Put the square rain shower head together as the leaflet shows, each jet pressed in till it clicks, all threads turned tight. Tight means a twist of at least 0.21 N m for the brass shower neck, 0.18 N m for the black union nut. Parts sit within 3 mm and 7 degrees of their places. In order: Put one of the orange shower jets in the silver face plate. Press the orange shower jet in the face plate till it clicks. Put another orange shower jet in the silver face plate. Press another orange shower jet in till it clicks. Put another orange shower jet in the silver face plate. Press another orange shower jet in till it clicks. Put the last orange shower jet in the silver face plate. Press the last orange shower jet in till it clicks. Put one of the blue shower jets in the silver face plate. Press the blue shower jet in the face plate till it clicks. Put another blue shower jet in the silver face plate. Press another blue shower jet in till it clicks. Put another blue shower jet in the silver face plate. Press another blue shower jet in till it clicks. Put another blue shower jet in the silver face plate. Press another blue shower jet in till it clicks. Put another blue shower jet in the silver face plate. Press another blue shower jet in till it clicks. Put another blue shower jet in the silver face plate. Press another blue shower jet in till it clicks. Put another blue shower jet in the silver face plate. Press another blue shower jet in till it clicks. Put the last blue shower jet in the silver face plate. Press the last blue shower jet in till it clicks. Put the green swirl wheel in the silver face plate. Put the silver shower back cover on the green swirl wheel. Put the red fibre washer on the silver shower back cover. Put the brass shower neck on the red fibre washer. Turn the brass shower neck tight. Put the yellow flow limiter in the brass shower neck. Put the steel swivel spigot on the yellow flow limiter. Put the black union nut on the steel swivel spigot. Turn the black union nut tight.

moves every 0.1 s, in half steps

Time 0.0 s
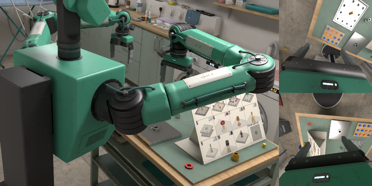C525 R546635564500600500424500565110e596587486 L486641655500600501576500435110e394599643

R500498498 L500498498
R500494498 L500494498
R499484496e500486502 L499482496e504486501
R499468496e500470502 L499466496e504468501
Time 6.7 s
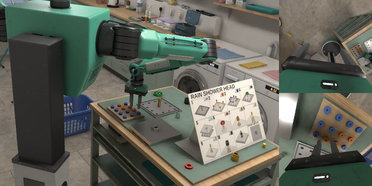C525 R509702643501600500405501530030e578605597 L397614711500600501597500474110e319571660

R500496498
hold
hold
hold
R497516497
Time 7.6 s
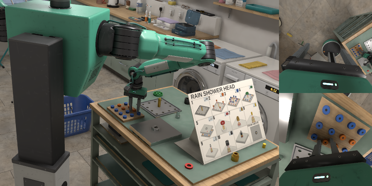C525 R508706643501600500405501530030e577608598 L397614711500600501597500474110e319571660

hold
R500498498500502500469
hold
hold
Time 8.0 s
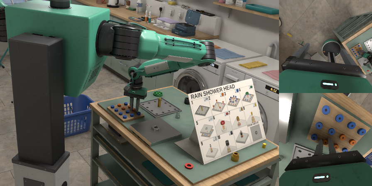C525 R508706643501600500405501531018e577608598 L397614711500600501597500474110e319571660

hold
R500496498
R500484498
R504470499
R517458502
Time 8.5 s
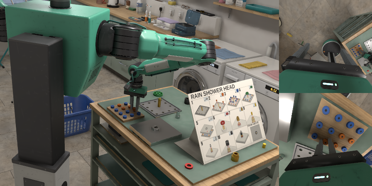C525 R508704643501600500405501531018e578606598 L397614711500600501597500474110e319571660

R535454509
R561470517
R585490524
R598500527
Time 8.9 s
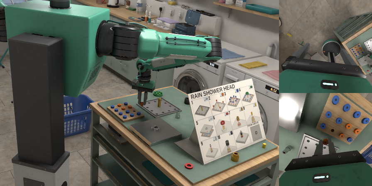C525 R520698646501600499405501531018e582601591 L397614711500600501597500474110e319571660

R601502528e518484469
R599502529e515484474
R597500529
R596500527
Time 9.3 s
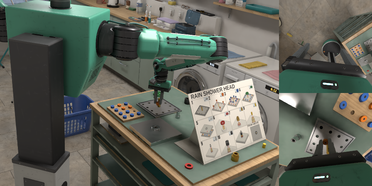C525 R541698653500600499405500531018e586598584 L398614711500600501597500474110e319571660

R596502527
R590508525
R579514523
R551522515
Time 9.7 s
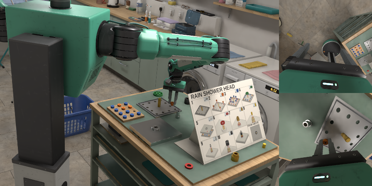C525 R561700658500600499405501531018e587599582 L398614711500600501597500474110e319571660

R522528505
R504520499
hold
hold
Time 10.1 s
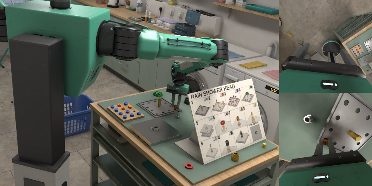C525 R564705659501600499405501531018e586601582 L398614711500600501597500474110e319571660

R498496498
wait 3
R498498498
hold
R498498498
hold
hold
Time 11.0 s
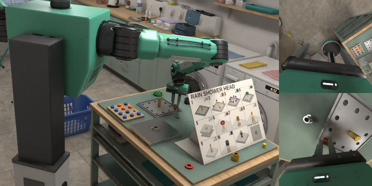C525 R563704659501600499405501531018e586601583 L398614711500600501597500474110e319571660

R500502498500498502500
R499508496500502502500
R501508496500516500500
R499506496500530500500
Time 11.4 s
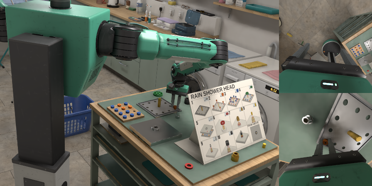C525 R563706659500600499406500535018e586602583 L398614711500600501597500474110e319571660

R500504498500538500500e496500509
R500506498500536500500
R500504500500524500500
hold
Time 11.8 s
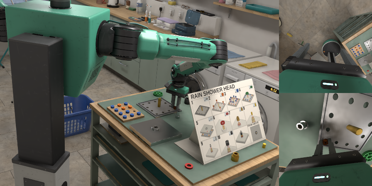C525 R563707659500600499417500556018e586602583 L398614711500600501597500474110e319571660

hold
hold
R498498498502500500510
R498498498502500500509
